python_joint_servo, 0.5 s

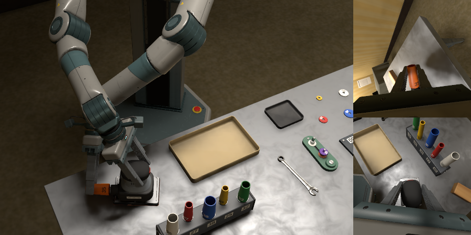R joints 70 -7 -53 35 -115 79 -52, 776 117 113, 3 41 -91, 100 -8 0, 65. L joints 84 -3 -129 67 -141 54 -156, 814 -35 35, 74 5 -67, -67 -8 -74, 30. Torso joints 764. Camera 1520 317 1240, -65 -9 -75, -16 99 2
right.servo_j([1.220, -0.129, -0.930, 0.617, -1.999, 1.374, -0.910])
right.gripper.move(0.065)
left.servo_j([1.466, -0.056, -2.258, 1.173, -2.453, 0.948, -2.725])
left.gripper.move(0.030)
torso.move(0.764)

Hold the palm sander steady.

right.servo_j([1.211, -0.129, -0.934, 0.617, -2.006, 1.361, -0.912])
right.gripper.move(0.055)
left.servo_j([1.472, -0.032, -2.263, 1.203, -2.468, 0.948, -2.712])
left.gripper.move(0.001)
